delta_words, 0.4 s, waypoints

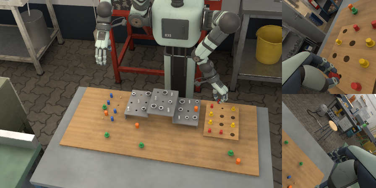R -216 849 1090, 0 100 0, -23 0 -97, 81, tips 13 -10 103, 18 89 104, 3 90 105, -11 90 102. L 317 1170 1084, 0 100 -1, -78 0 62, 7, tips 13 -30 104, 20 -48 105, 5 -49 105, -9 -34 51. Base. Camera 2103, -5 71 70, 100 7 0

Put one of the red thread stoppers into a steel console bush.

R left 3 down 1 tipaway 0 L left 89 up 18 away 22 ccw 1 close 7t500496499i500503500m501502499r500500500 B500500500
